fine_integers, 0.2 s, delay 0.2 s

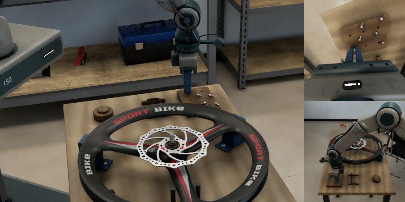R 614 179 37, -1 0 -100, 43 -90 0, 7. Camera 1099 -1018 745, -39 77 -50, 90 42 -5
61427,17942,3698,-30636,-6889,164,693

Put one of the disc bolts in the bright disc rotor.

62003,16015,10628,-30868,-5742,134,0
